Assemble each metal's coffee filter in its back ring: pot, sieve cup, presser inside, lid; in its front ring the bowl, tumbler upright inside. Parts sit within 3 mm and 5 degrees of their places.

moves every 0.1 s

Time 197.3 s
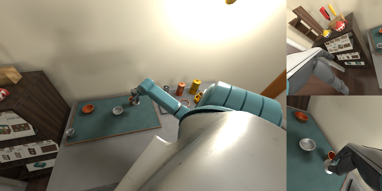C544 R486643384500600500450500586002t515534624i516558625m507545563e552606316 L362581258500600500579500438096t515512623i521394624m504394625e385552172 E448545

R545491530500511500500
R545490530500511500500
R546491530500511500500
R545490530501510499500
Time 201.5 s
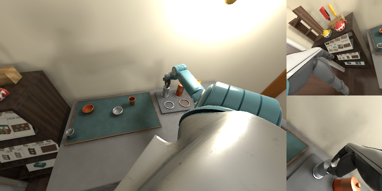C544 R541641421501600500485500599011t515528625i515565626m507544566e565593327 L362581258500600500579500438096t515512623i521394624m504394625e385552172 E448545

R500490500i500501500
R500483500
R500478500m499501503
R501477500m500500502
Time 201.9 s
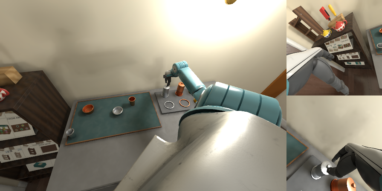C544 R541635421501600500485500599013t515527625i515567626m507543571e566592328 L362581258500600500579500438096t515512623i521394624m504394625e385552172 E448545

R500482500m500500502
R500490500m500500502
hold
hold
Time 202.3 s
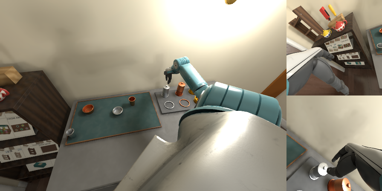C544 R541630420500600500485500599013t515527625i515567626m506543574e567590328 L362581258500600500579500438096t515512623i521394624m504394625e385552172 E448545

hold
R500499500 L500501500
L500503500e500507502
L500506500e500514503
Re503504502 L500509500e500517503
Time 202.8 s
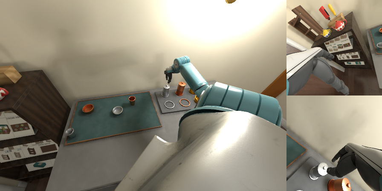C545 R542626415500600500486500599013t515527625i515567626m506543574e568587323 L361579254500600500578500437096t515512623i521394624m504394625e383551168 E448545

R500499501e504506503 L500511500e499518503
Re503509503 L500513500e499520503
Re502511503 L500516500e499523503
Re502512503 L500518500e499524503
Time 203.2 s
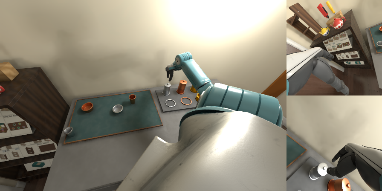C545 R548624417500600500485500599013t515527625i515567626m506543574e576588326 L368583253500600500579500438096t515512623i521394624m504394625e392558169 E448545

R500499500e503513504 L500520500e498526503
Re503514505 L500521501e498527504
Re502515505 L500521501e498528503
Re501515505 L500522500e498528503
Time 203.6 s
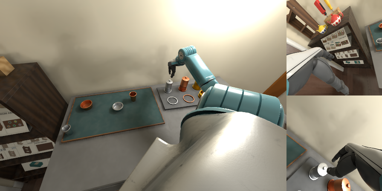C545 R549612414500600500485500599013t515527625i515567626m506543574e577583324 L368581252500600500578500438096t515512623i521394624m504394625e390558168 E448545

Re501514505 L500523500e498528503
Re501514505 L500523500e498527503
Re501514506 L500522500e497527503
R500500500e500514506 L500521500e497528503
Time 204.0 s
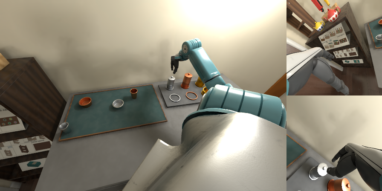C545 R552604412501600500485500599013t515527625i515567626m506543574e581580325 L372581249500600500579500438096t515512623i521394624m504394625e393560167 E448545

Re500514506 L500520500e497526503
R500500500e500513506 L500518500e497525503
Re499512506 L500516499e497523503
R500501500e499510505 L500514500e498520503
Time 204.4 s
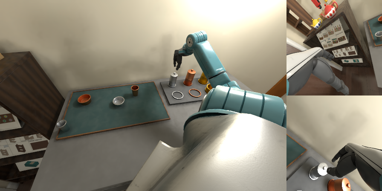C545 R552594411500600500485500599013t515527625i515567626m506543574e580576326 L372578248500600500579500438096t515512623i521394624m504394625e392561166 E448545

Re499507504 L500512500e498516503
Re500505503 L500510500e499514503
R500501500 L500507500e500511503
Le500508503
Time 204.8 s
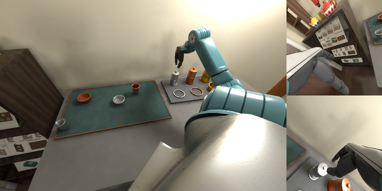C545 R556591415500600500485500599013t515527625i515567626m506543574e584575332 L376579252500600500579500438096t515512623i521394624m504394625e395564172 E448545

hold
hold
hold
Ri500501500m500500501
Rt499492502i500510502m500500508
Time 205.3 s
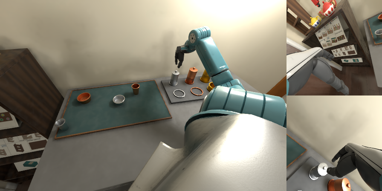C545 R556590415500600500485500599013t515527625i515567626m506543575e584575332 L376579252500600500579500438096t515512623i521394624m504394625e395565172 E448545

Rt499478502i501523502m498512533
Rt500470500i502529500m497541547
Rt501470497i502525497m496554540
Rt501479496i505518496m500547518
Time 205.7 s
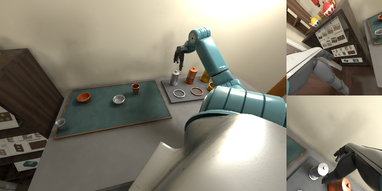C545 R556591415500600500485500599082t515495625i517598626m503586625e584575332 L376579252500600500579500438096t515512623i521394624m504394625e395565172 E448545

Rm501528503
R500500500m501514500
hold
Rm500503500
hold
